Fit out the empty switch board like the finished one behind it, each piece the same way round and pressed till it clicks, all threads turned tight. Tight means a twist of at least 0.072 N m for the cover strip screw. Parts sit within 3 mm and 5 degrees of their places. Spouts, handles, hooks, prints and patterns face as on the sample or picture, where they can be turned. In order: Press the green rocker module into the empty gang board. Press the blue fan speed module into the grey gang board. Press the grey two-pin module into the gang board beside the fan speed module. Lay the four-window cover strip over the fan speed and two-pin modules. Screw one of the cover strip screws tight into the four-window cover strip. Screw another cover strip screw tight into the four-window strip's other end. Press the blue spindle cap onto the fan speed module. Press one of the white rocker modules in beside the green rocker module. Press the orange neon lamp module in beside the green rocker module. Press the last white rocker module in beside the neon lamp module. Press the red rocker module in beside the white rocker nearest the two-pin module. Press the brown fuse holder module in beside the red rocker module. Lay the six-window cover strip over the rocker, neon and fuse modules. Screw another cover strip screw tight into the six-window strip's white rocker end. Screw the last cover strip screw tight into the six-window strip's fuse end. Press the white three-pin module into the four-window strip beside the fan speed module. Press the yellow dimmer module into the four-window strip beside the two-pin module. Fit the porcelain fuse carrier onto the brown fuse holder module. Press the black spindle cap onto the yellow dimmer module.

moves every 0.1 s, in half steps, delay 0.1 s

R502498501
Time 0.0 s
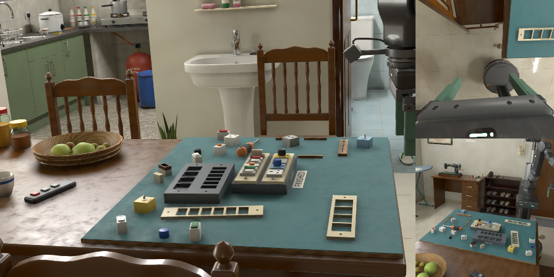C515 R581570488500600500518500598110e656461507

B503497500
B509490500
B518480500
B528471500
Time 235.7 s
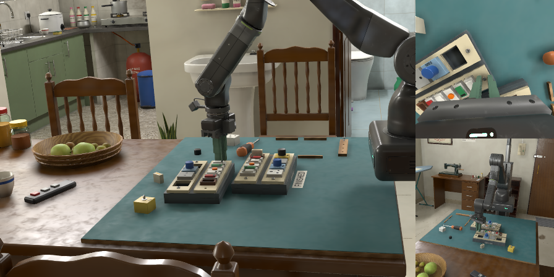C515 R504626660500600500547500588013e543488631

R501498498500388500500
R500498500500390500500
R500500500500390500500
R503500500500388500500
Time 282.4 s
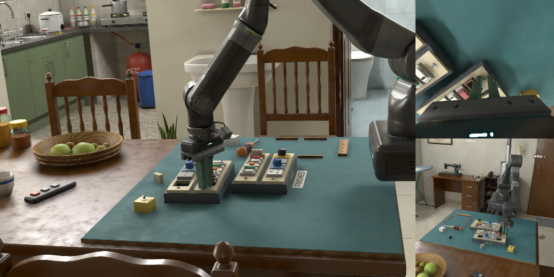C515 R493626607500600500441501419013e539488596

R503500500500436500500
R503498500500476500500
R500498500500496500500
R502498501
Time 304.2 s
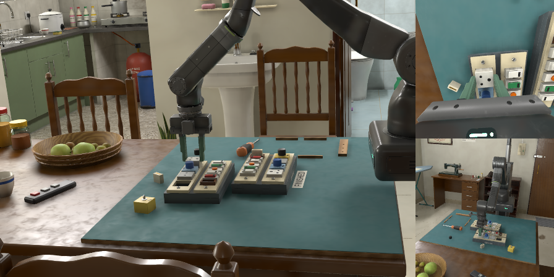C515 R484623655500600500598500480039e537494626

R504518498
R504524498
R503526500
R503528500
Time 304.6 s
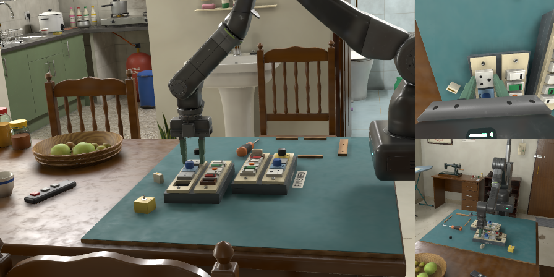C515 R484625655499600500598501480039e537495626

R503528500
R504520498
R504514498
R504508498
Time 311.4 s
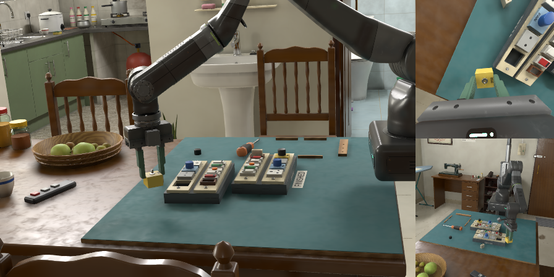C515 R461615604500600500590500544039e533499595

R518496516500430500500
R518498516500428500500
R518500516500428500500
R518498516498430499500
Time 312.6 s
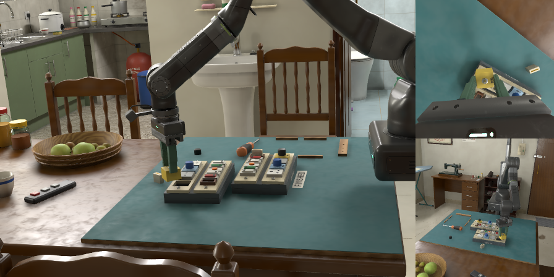C515 R471615614500600500455500589039e536492601

R518498516500428500500
R518498516500430500500
R518498513500432500500
R518498513500436500500
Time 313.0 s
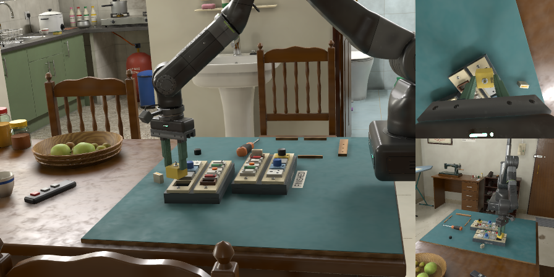C515 R475615617500600500416500554039e538490602

R514504512500448500500
R509512508500464500500
R507520504500478500500
R504518501
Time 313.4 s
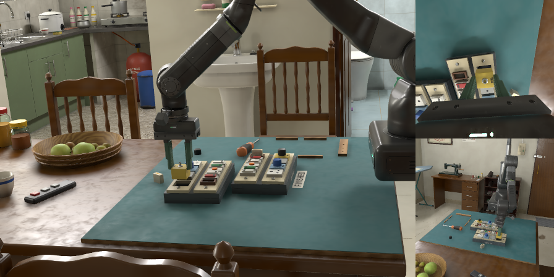C515 R477617619501600500403500522039e538490604

R502512501
hold
R502500501
hold
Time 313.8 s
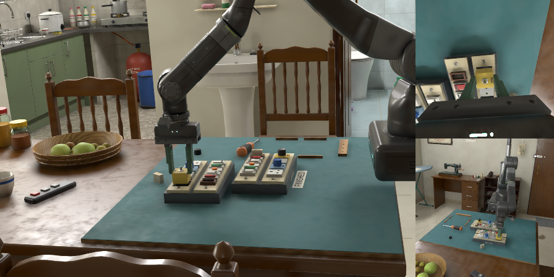C515 R477620619500600500402500520039e537491604

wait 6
R503500500
R501504498
R501510498
R501512498
hold
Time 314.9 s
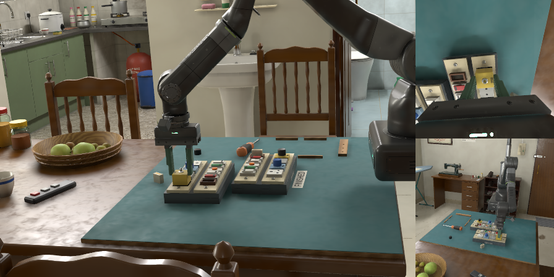C515 R477621619501600500402500520039e536492604

hold
R502498501
hold
R502500501
R503504500
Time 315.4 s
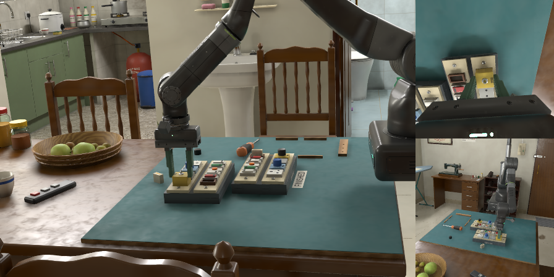C515 R477622619500600500402500520039e536493604

R503508500
R503514500
R502516501
R503520500
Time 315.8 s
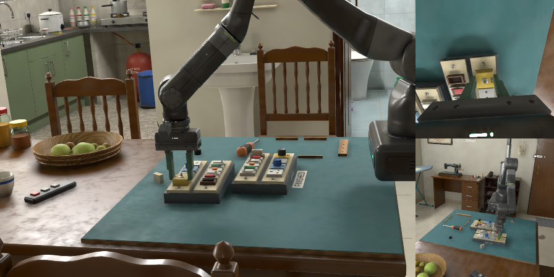C515 R477624619500600500402500520039e535494604

R503526500
R503526500
R504530501
hold
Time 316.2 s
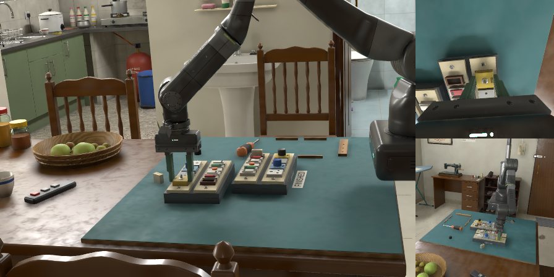C515 R477625619500600500402500520039e534495604

hold
R503514500
R503508500
R503504500
R503500500
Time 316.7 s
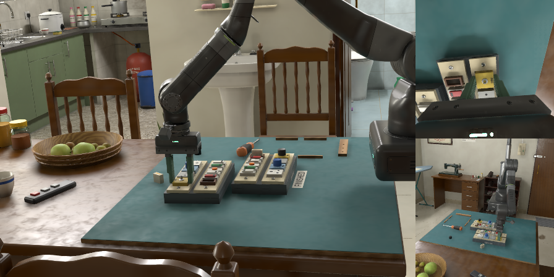C515 R477626619500600500402500520039e534496604

hold
hold
R503500500500500500510
R503500500500500500508
hold
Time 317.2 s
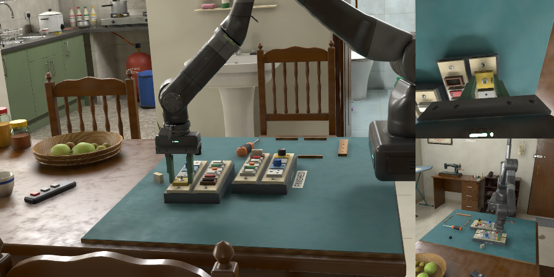C515 R477626619500600500402500520039e534496604

hold
R502494501
R502488501
R497476510500504500500
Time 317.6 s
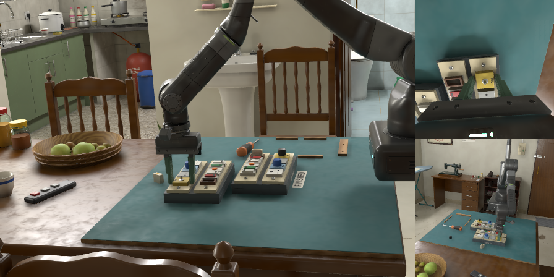C515 R477626619500600500402500520047e534495604

R489464525500514500500
R474462549500528500500
R459476576500542500500
R451490592500550500500
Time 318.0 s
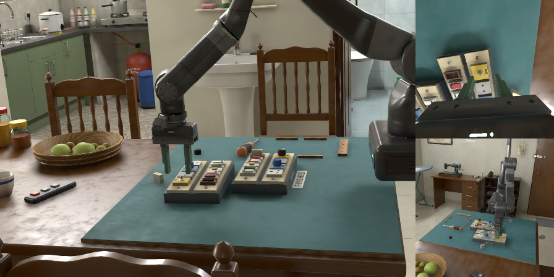C515 R474619625500600500405500531047e535493607

R448496595500552500500
R453504586500548500500
R463518568500538500500
R477524543500526500500
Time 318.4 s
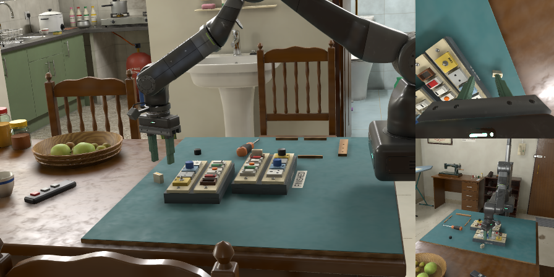C515 R463619644501600500422501563047e531503618

R489522522502514501500
R495512509
hold
hold
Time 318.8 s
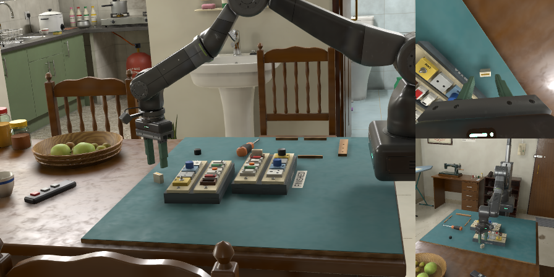C515 R459623650501600500431500573047e528510622

hold
hold
hold
R503500497
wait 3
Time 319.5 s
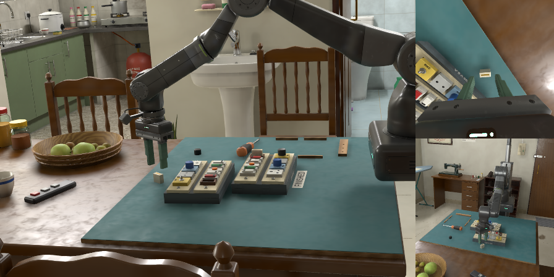C515 R459624650500600500431500572047e528510622

R501512498499502502500
R501526498
R503536500500502500500
R502534501
R503524500
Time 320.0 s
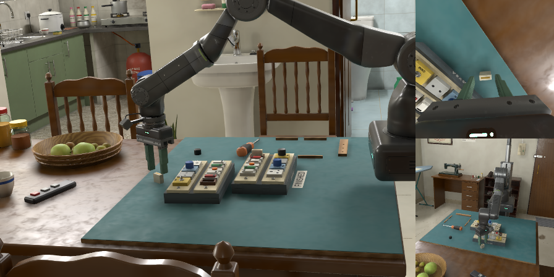C515 R459628650500600500432500573047e527513622

R503512500
hold
hold
hold
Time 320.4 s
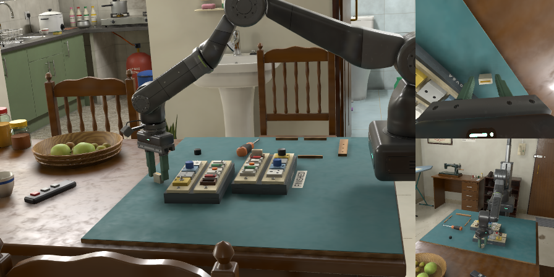C515 R459632650500600500432500573047e526515622

R500498500500500500460
R500498500500500500460
R501498498500500500460
R503498500500500500460
R503498500500500500490
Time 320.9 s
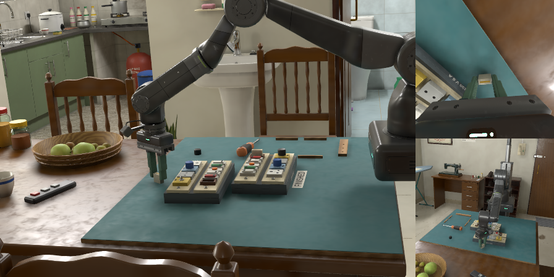C515 R459632650500600500432500573029e526515622

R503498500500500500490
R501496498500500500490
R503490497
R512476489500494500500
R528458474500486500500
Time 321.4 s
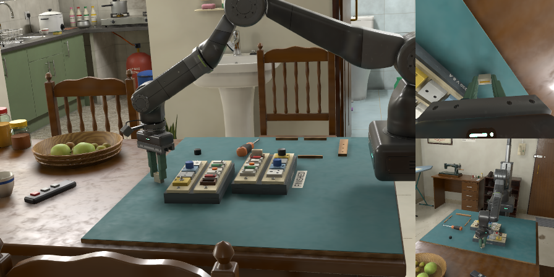C515 R459632650500600500432500573029e526515622

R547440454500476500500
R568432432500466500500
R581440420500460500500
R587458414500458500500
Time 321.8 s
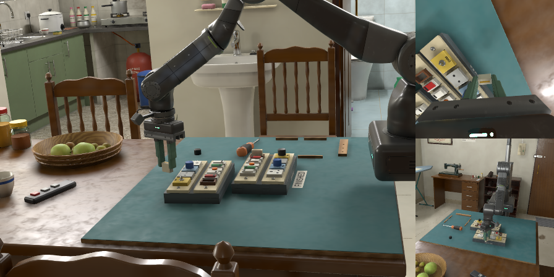C515 R469620641500600500420500561030e533499616

R585478415500458500500
R580490421498460499500
R567502434498466499500
R550514451500474500500
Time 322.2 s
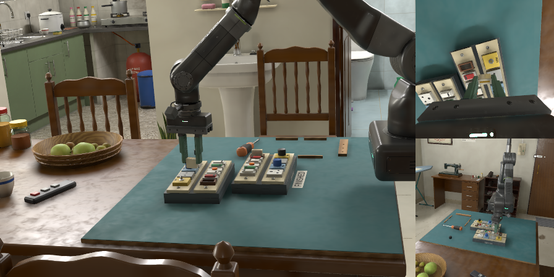C515 R487615623500600500406500533029e542484606

R533520468500484500500
R517518483500492500500
R510514495
hold
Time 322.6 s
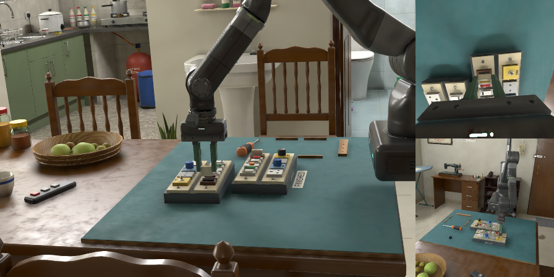C515 R494618615500600500402500520029e544482601

hold
hold
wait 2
R500498503
hold
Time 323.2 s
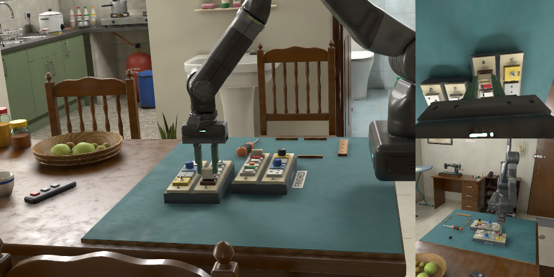C515 R495619615500600500402500520029e543483601

hold
hold
R503502500
R503508500
R503510500
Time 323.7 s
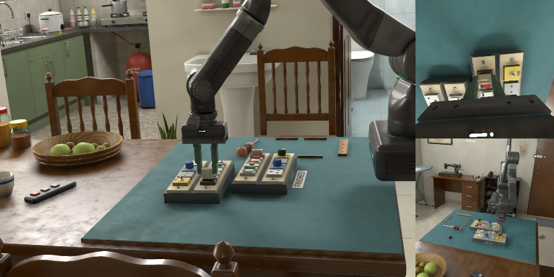C515 R495620615500600500402500520029e543483601

R500510500
R500510500
R502512501
R503514500
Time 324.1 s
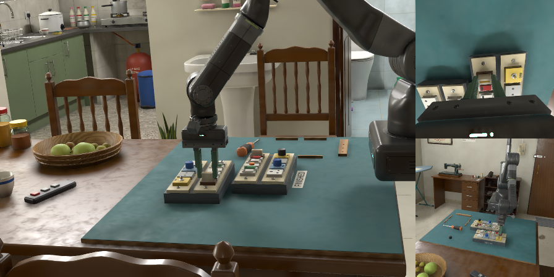C515 R494622615500600500402500520029e542485601

R503516500
R502518501
R502522501
R502524501500500500500
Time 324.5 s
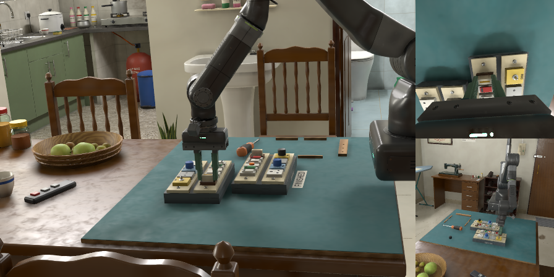C515 R495624615500600500402500520029e540486601

hold
R502518501
R502510501
R502506501
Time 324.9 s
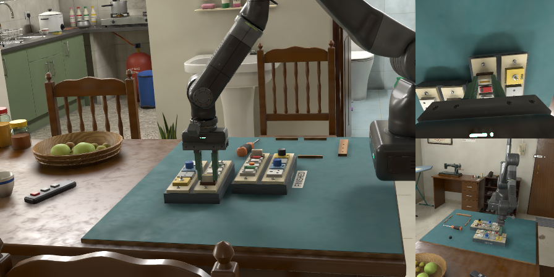C515 R495624615500600500402500520029e540486601

R502502501
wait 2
R502498501
R502496501
hold
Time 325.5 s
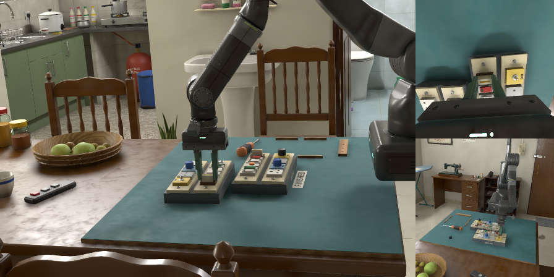C515 R495624615500600500402500520029e541486601

hold
R502496501500500500510
hold
hold
hold
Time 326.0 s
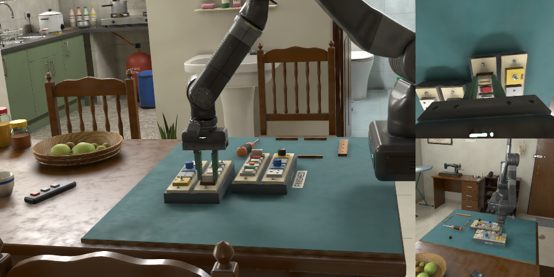C515 R494623615500600500402500520038e541486601

R503494500
R503488500
R502478507
R500468518
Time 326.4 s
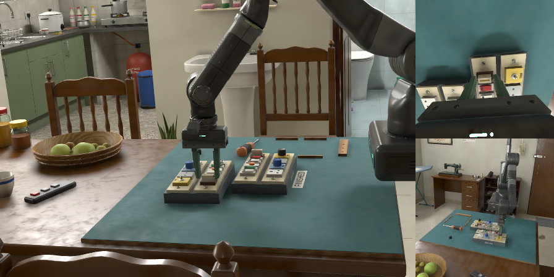C515 R495622615500600500402500520039e542485601

R496470541
R496482570
R494492597
R493496613
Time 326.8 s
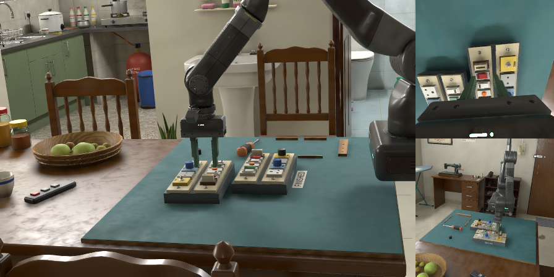C515 R494617624500600500402500520039e544482607

R494500621
R493500623
R491498621
R491498621
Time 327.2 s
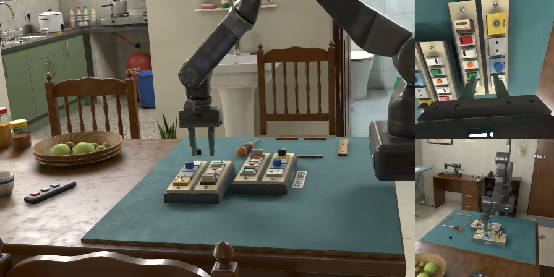C515 R491617649500600499402500520039e543485622

R491498621
R493500623
R491500621
R493498620
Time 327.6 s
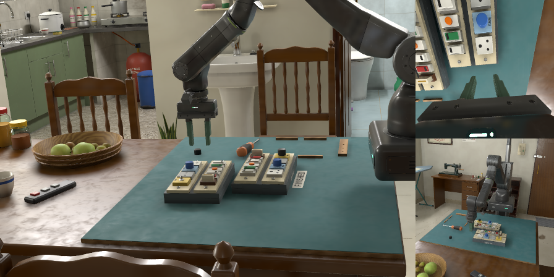C515 R489616676500600499402500520039e542492638

R494498615
R493502610
R493512594
R494528571
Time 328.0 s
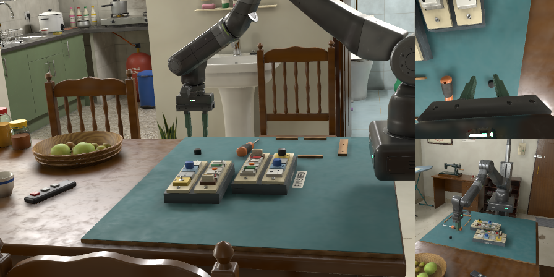C515 R487617701500600499402501520039e542503652

R498534546
R499526523
R501512508
hold
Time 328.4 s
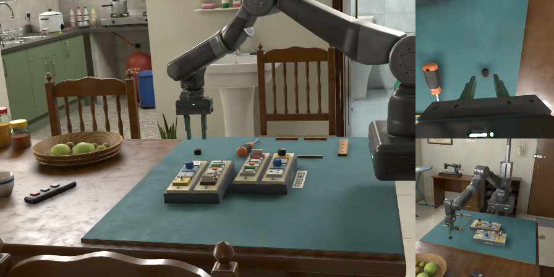C515 R486623713501600499402501520039e541513659

hold
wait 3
R501496496
hold
hold
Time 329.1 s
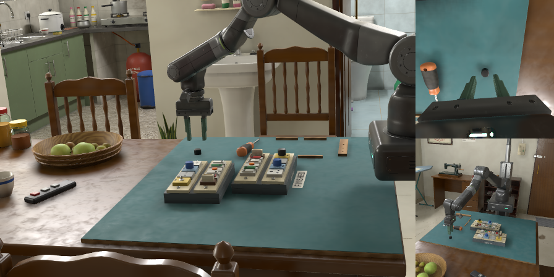C515 R486624713500600500402500520039e541513659

R500498497
hold
R501500498
R503516500
R502534501
